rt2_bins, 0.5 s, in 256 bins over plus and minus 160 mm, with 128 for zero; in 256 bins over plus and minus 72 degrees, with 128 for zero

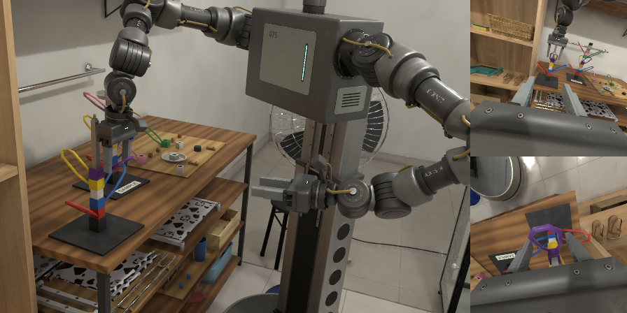R 585 -116 229, 3 -5 -100, 87 50 0, 64. L 380 236 267, 57 -82 -8, -82 -57 0, 54. Base. Camera 1026 981 703, -57 -75 -35, -81 58 8

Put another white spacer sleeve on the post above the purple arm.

0 79 107 153 132 124 111 107 128 128 128 128 128 128 130 128 128 128
